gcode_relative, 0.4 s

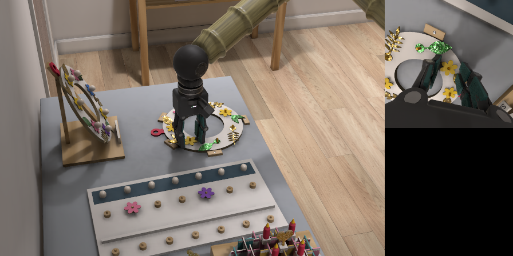R 737 -301 29, 0 -1 -100, 89 45 0, 44. Camera 617 842 961, 8 -78 -62, -99 -11 1

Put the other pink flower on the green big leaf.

G91 G1 X0.1 Y0.7 Z19.3 A0.0 B0.0 C0.0 S46.7
